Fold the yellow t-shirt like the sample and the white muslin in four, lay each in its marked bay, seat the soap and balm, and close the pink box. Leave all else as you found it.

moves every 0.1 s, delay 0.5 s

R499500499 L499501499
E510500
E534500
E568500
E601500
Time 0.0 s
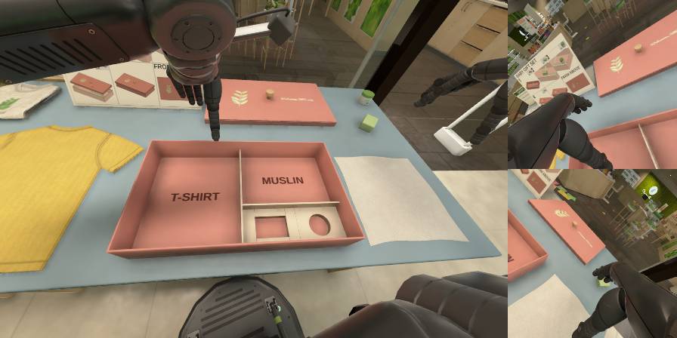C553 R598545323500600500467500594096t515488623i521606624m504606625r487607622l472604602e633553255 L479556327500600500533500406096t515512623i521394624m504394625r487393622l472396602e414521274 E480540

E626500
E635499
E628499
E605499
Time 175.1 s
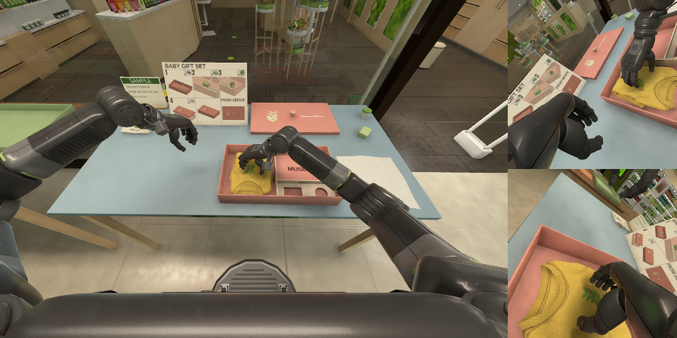C553 R496639357500600500409500542063t515508624i521586625m504585625r487586622l473588609e577601298 L440604358500600500443500418026t515474624i521433625m504433625r488433622l472431609e374567281 E500552

R493495499500514500500 L489498499
R491495499500516500500 L488498499
R489495499500517500500 L489498499
R488496498500518500500 L490499499
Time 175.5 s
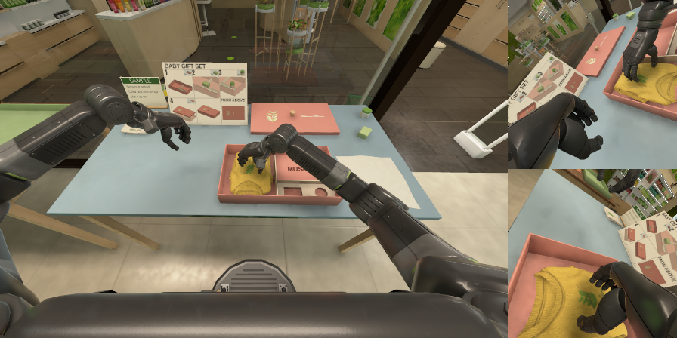C553 R494635357500600500416499554063t515508624i521586625m504585625r487586622l473588609e576602299 L434602358500600500443500418026t515474624i521433625m504433625r488433622l472431609e372566278 E500552

R488496498500519500500 L491499500
R487497498500520500500 L491499500
R486497499500520500500 L492499500
R486498499500520500500 L493499499
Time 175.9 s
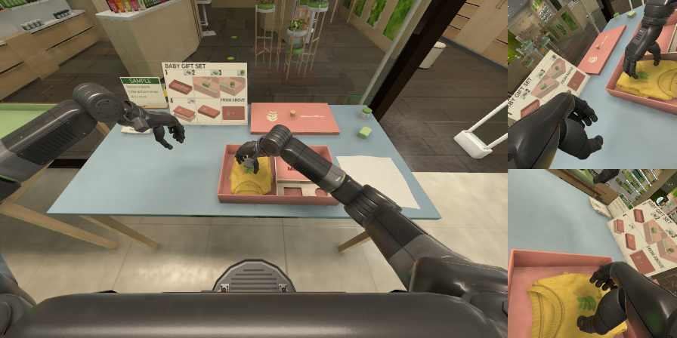C553 R491633357499600500427499568063t515508624i521586625m504585625r487586622l473588609e573603298 L429601358500600500443500418026t515474624i521433625m504433625r488433622l472431609e371565276 E500552

R486499499500520500500 L494500499
R486499498500520500500 L495500499
R486499498500520500500 L496500500
R487500499500519499500e474498502 L497500500
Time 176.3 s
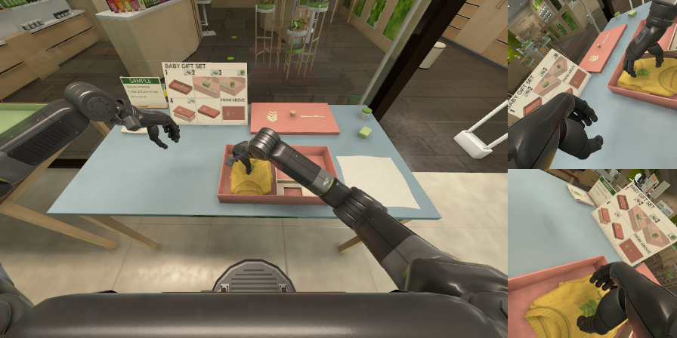C553 R486632357499600500448500585063t515508624i521586625m504585625r487586622l473588609e566605298 L425601358500600500443500418026t515474624i521433625m504433625r488433622l472431609e370565274 E500552

R488500499500517499500e477495504 L498500500
R490500499500516500500e482491507 L498500499
R492500498500513500500e487490507
R496500499
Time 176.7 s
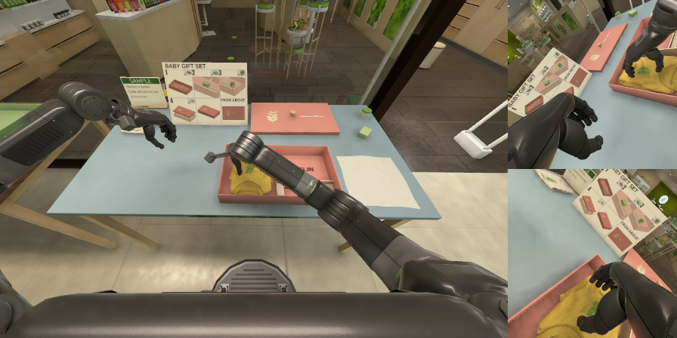C553 R480631356499600500473500596063t515508624i521586625m504585625r487586622l473588609e556607298 L423600358500600500443500418026t515474624i521433625m504433625r488433622l472431609e369564273 E500552

R499500500500502500500
hold
hold
R501501499
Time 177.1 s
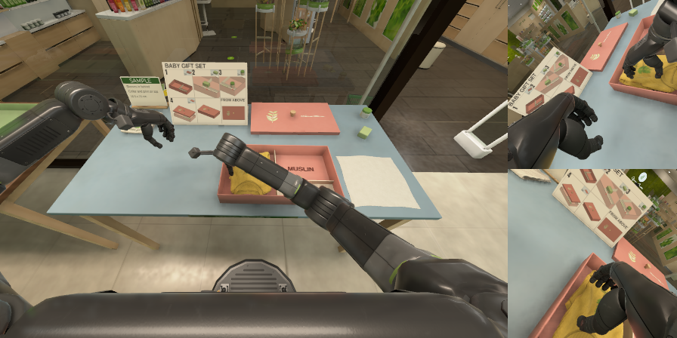C553 R475630356500600500498500600063t515508624i521586625m504585625r487586622l473588609e546604300 L422600358500600500443500418026t515474624i521433625m504433625r488433622l472431609e369564272 E500552

hold
Rt502501500i500502500m500501500
Rt524515500i501515498m500508501r500503500
Rt548538490i502531492m500526501r499512499l498505498
Rt551560472i504545479m500548491r498534494l494516493
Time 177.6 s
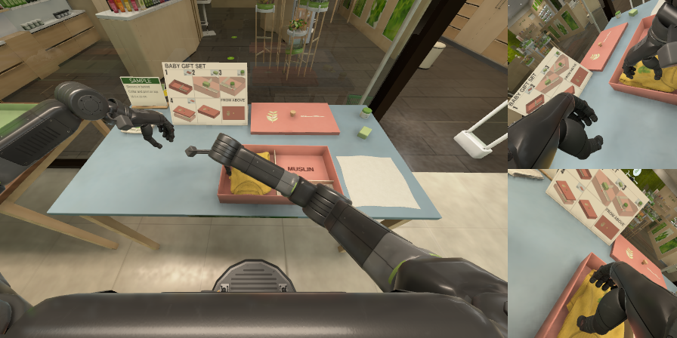C553 R475630356500600500500500600063t515508624i521586625m504585625r487586622l473588609e545604300 L422600358500600500443500418026t515474624i521433625m504433625r488433622l472431609e369564273 E500552

Rt525571457i504537478m501551481r496550480l490528483
Rt490562458i503523482m501537478r496541478l491526481
Rt481536475i502511489
Rt492512490i500503498
Rt501495504i495484515m499487510r500497503l499501499
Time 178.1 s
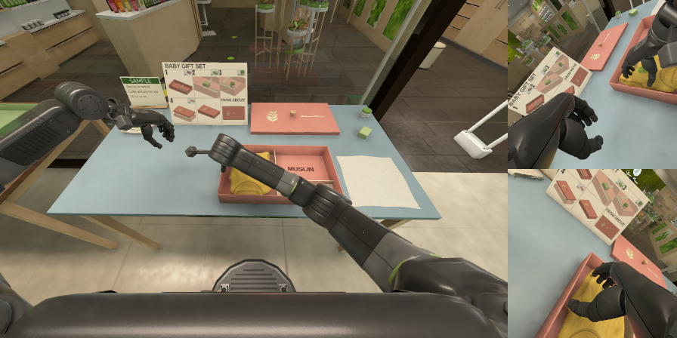C553 R475630356500600500500500600060t554532621i523610621m503604627r487594622l471591608e545604300 L422600358500600500443500418026t515474624i521433625m504433625r488433622l472431609e369564273 E500552

Rt497482511i490451529m499440521r502465520l501486510
Rt485469513i491423525m501404495r505417509l507449516
Rt473459505i497425508m503416460r507408467l515424489
Rt471461495i501454498m501457455r505441448l514439462
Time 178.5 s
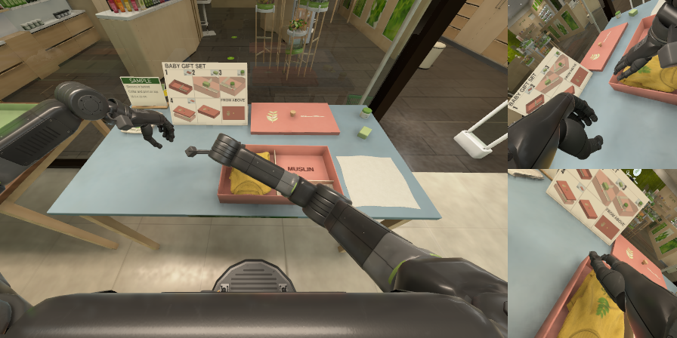C553 R475630356500600500500500600029t558602575i527642598m504651604r482642600l461620589e545604300 L422600358500600500443500418026t515474624i521433625m504433625r488433622l472431609e369564273 E500552

Ri501484497r503483460l513475461
Rt488486497i500497499m500498493l503497479
Rt493495498m501500495r500500496l500500493
R500503500t497499499
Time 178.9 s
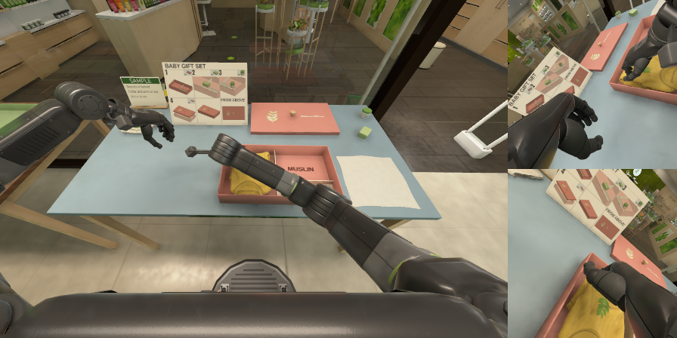C553 R475630356500600500500500600000t549579588i516579629m505567615r486577617l465583605e545604300 L422600358500600500443500418026t515474624i521433625m504433625r488433622l472431609e369564273 E500552

R500509499500500501500t499500498e505497503
R499516499500500502500t499500498e508498503
R500521499t499500498e508501500
R499524499500500502500
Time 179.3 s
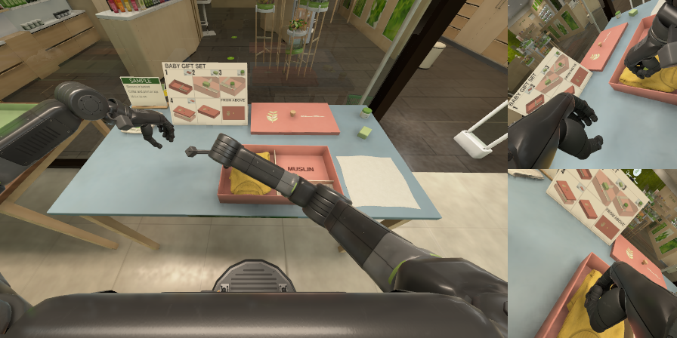C553 R475630356500600500500500600000t524545583i517549625m506543578r490540567l477539562e545604300 L422600358500600500443500418026t515474624i521433625m504433625r488433622l472431609e369564273 E500552

R499525499500500502500
R500524500
R500521500
R500516500
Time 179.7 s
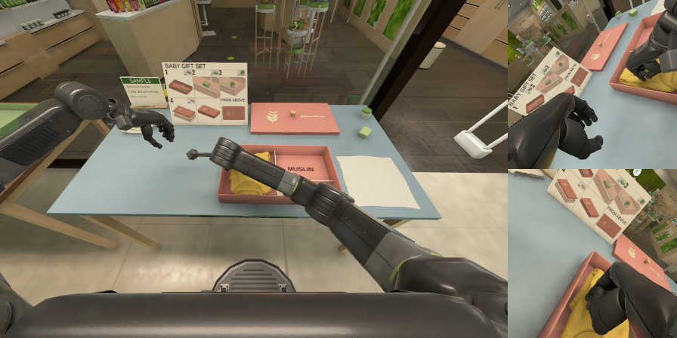C553 R474634356498600500500500600000t522544581i517547624m507544574r490540566l477539560e547603301 L422600358500600500443500418026t515474624i521433625m504433625r488433622l472431609e369564273 E500552

R500509499
hold
hold
hold
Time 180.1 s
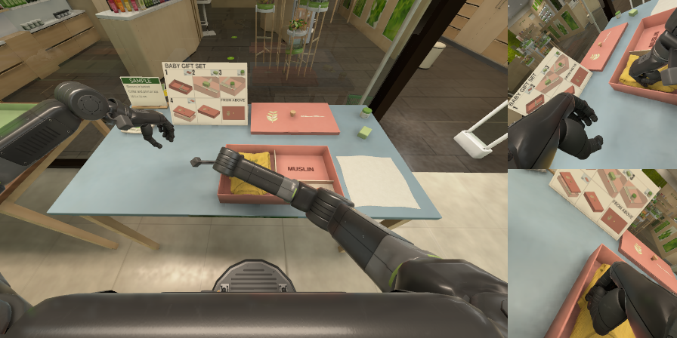C553 R474644356497600500500500600000t521544580i517547624m507544574r490540566l477539560e547607298 L422600358500600500443500418026t515474624i521433625m504433625r488433622l472431609e369564273 E500552

R501502500
R501504500
R501505499
R501505499
R501505499
R501506500
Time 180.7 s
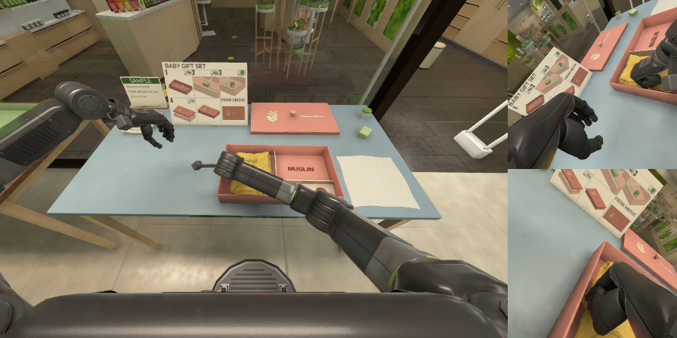C553 R473646356496600500500500600000t521544580i517547624m507544574r490540566l477539560e547607298 L422600358500600500443500418026t515474624i521433625m504433625r488433622l472431609e369564273 E500552

hold
R501503499
R501501500i499502501
R501501500i499503501
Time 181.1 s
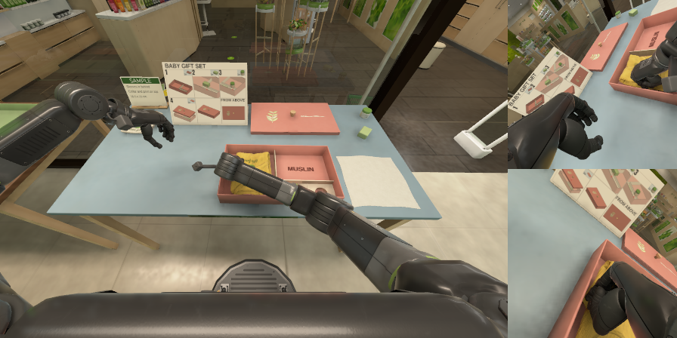C553 R473648356496600500500500600000t521544580i517547624m507544574r490540566l477539560e547608297 L422600358500600500443500418026t515474624i521433625m504433625r488433622l472431609e369564273 E500552

hold
hold
Ri499503501
hold
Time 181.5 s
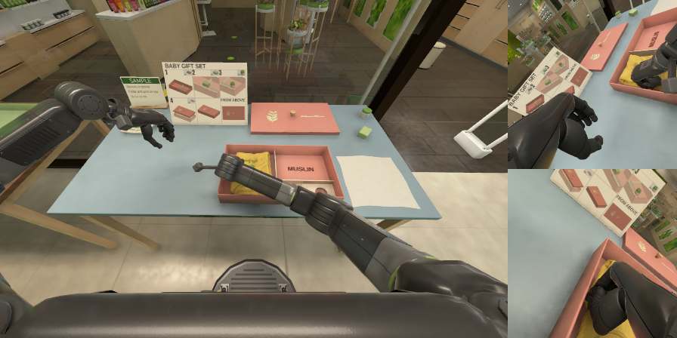C553 R474649356496600500500500600000t521544580i518546624m507544574r490540566l477539560e547608297 L422600358500600500443500418026t515474624i521433625m504433625r488433622l472431609e369564273 E500552

R501501499
R502501499
R503501499
R504502500i500503501
R505502500
R505501500
R506501500
R506502499
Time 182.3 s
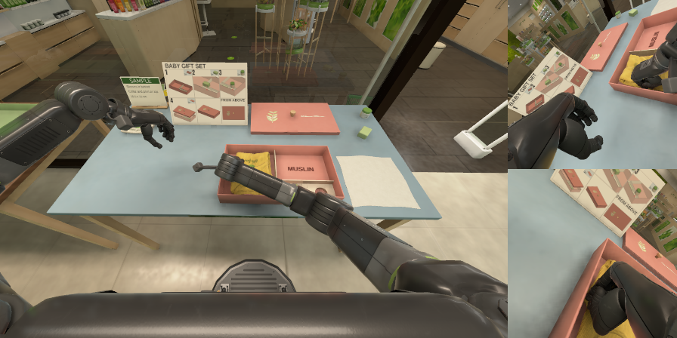C553 R474649356496600500500500600000t521544580i517548625m507544574r490540566l477539560e547608297 L422600358500600500443500418026t515474624i521433625m504433625r488433622l472431609e369564273 E500552

R506502499i499501500
R506502499
R506502500i499500500
R506501500
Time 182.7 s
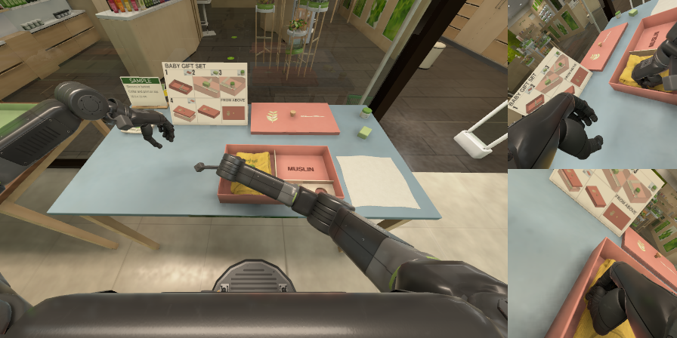C553 R475649356496600500500500600000t521544580i517549625m507544574r490540566l477539560e549608297 L422600358500600500443500418026t515474624i521433625m504433625r488433622l472431609e369564273 E500552

R506501500
R505501500
R504502500
hold
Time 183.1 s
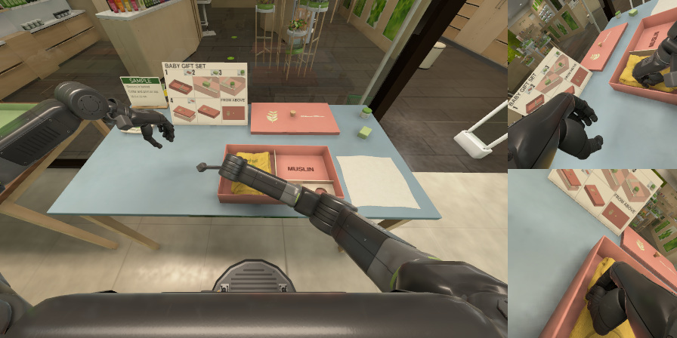C553 R477649356496600500500500600000t521544580i517549625m507544574r490540566l477539560e550609297 L422600358500600500443500418026t515474624i521433625m504433625r488433622l472431609e369564273 E500552

hold
hold
R500498499501501500500
R500494499
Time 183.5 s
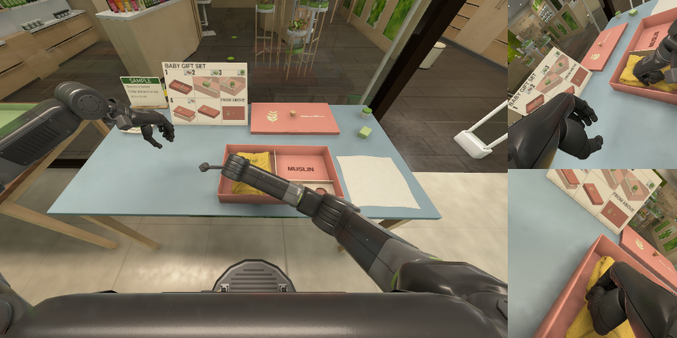C553 R479649356496600500500500600000t521544580i517548625m507544574r490540566l477539560e552609296 L422600358500600500443500418026t515474624i521433625m504433625r488433622l472431609e369564273 E500552

R499489499i499500500
R499486500i500499500
R499484500
R500482499500499500500
R503477499500498499500
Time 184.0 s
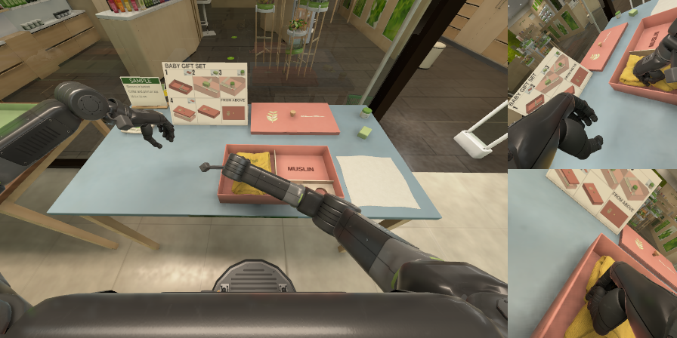C553 R479648356497600500500500600000t521544580i517548625m507544574r490540566l477539560e552609296 L422600358500600500443500418026t515474624i521433625m504433625r488433622l472431609e369564273 E500552

R506472500500496499500
R510468500500494498500e511486512
R514467500500491498500
R517468500500490498500
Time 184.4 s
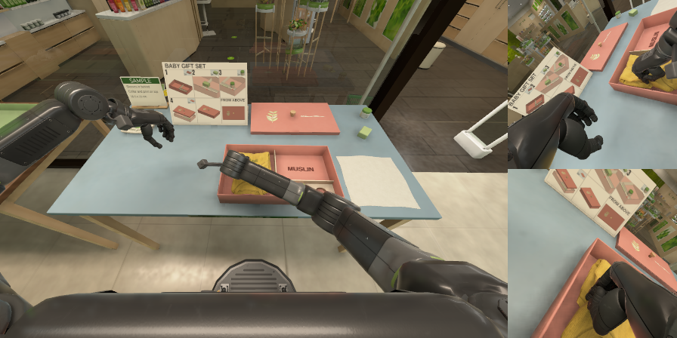C553 R478643355497600501501499600000t521544580i517548625m507544574r490540566l477539560e552608297 L422600358500600500443500418026t515474624i521433625m504433625r488433622l472431609e369564273 E500552

R520472500500489499500
R525475500500489499500
R531478501500489499500
R537480501500489500500
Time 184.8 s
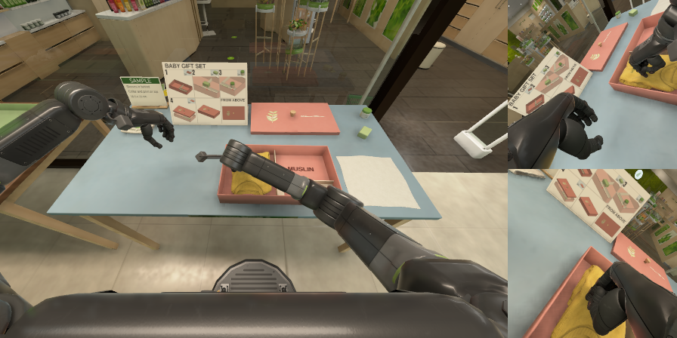C553 R480633355498600501496499600000t521544580i517548625m507544574r490540566l477539560e554605300 L422600358500600500443500418026t515474624i521433625m504433625r488433622l472431609e369564273 E500552

R541481501500489500500
R546483501500488500500
R548485501499488500500e546487491
R549488501499489500500
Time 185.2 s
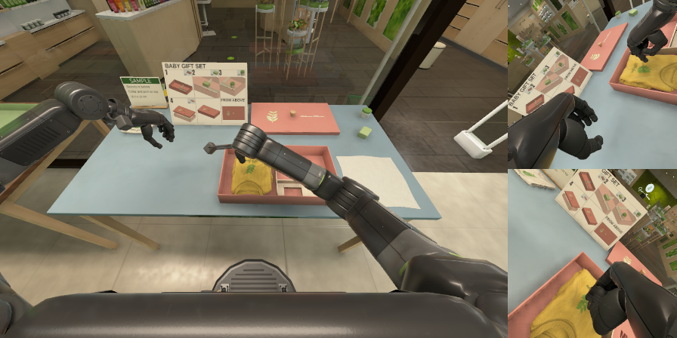C553 R488621356500600501481499598000t521544580i517548625m507544574r490540566l477539560e562600303 L422600358500600500443500418026t515474624i521433625m504433625r488433622l472431609e369564273 E500552

R549489501500489500500
R548492501500489500500
R547493501500490500500
R543495501500491500500
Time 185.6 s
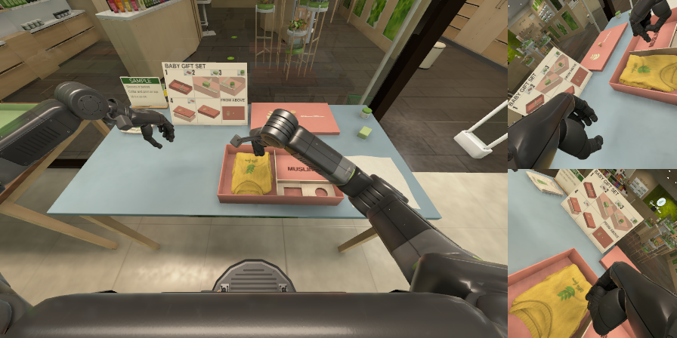C553 R503613356500600501466499594000t521544580i517548625m507544574r490540566l477539560e577597302 L422600358500600500443500418026t515474624i521433625m504433625r488433622l472431609e369564272 E500552

R538497501500492500500
R524499501
R510500500
hold
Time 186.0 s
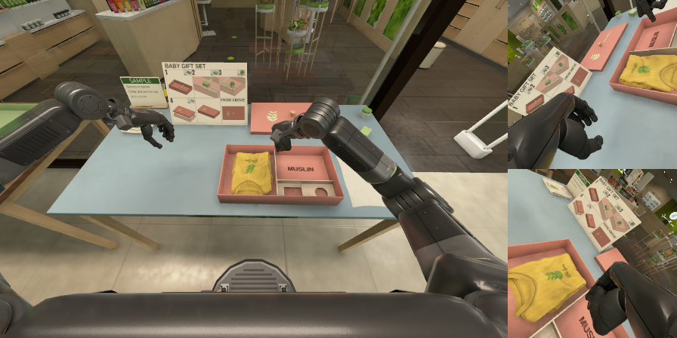C553 R522608357500600501452499588000t521544580i517548625m507544574r490540566l477539560e595592296 L422600358500600500443500418026t515474624i521433625m504433625r488433622l472431609e368564272 E500552

hold
hold
B500498500
B501493500
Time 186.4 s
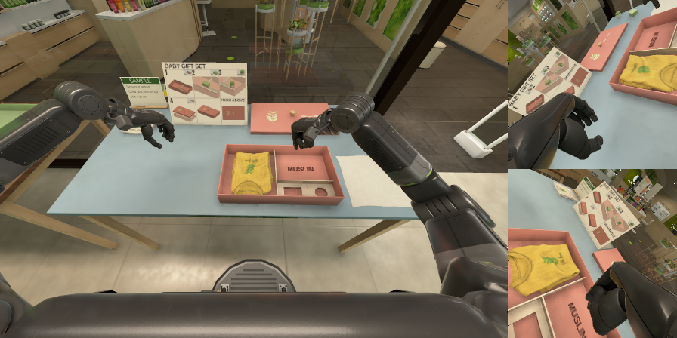C553 R536607357500600501443499582000t521544580i517548625m507544574r490540566l477539560e605589289 L422600358500600500443500418026t515474624i521433625m504433625r488433622l472431609e368564273 E500552

B502485500
B504477500
B505469500
B506461501
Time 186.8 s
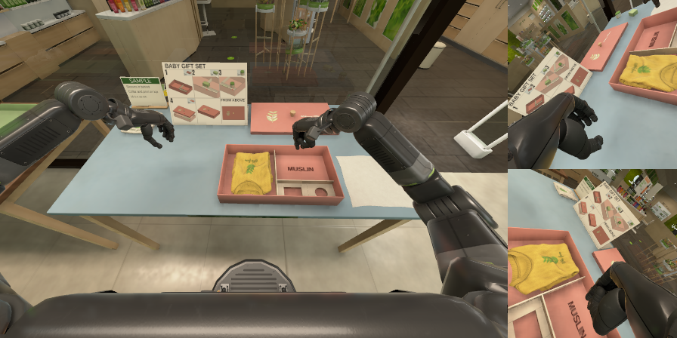C553 R537607357500600501443499582000t521544580i517548625m507544574r490540566l477539560e605589289 L422600358500600500443500418026t515474624i521433625m504433625r488433622l472431609e368564273 E500552

B507454501
B508448501
B509442500
B509437500
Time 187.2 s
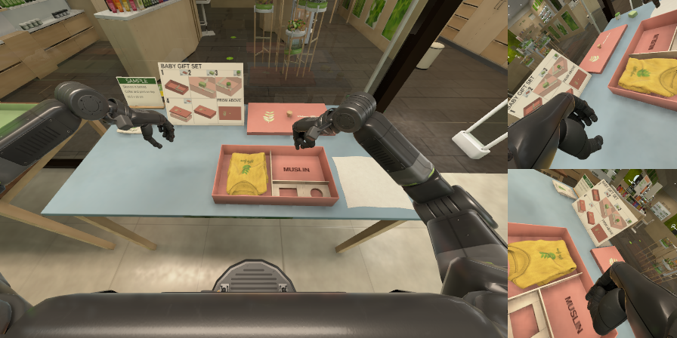C553 R537606357500600501443499582000t521544580i517548625m507544574r490540566l477539560e606589290 L422600358500600500443500418026t515474624i521433625m504433625r488433622l472431609e369564273 E500552

B510434500
B510431501
B511428501
B511427501
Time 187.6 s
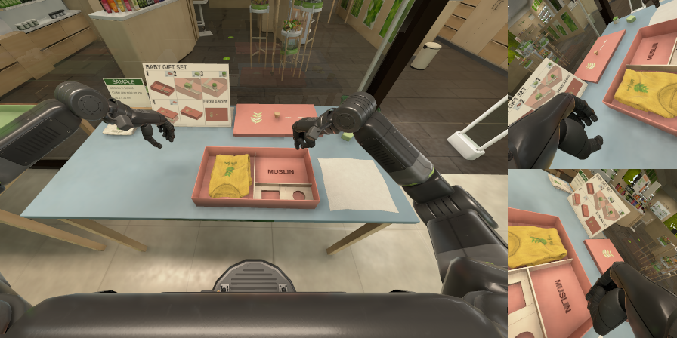C553 R537606357500600501443499582000t521544580i517548625m507544574r490540566l477539560e603589289 L422600358500600500443500418026t515474624i521433625m504433625r488433622l472431609e366564272 E500552

B511427500
B511428500
B511429500
B510431501
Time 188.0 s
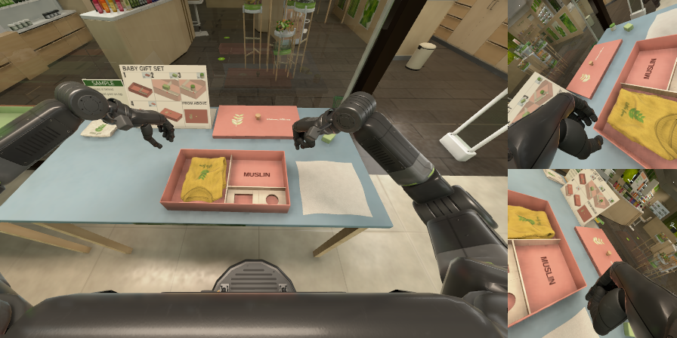C553 R537607357500600501443499582000t521544580i517548625m507544574r490540566l477539560e602589289 L422600358500600500443500418026t515474624i521433625m504433625r488433622l472431609e365564272 E500552

B510435501
R500501499 B509440501
B508445500
B507451500
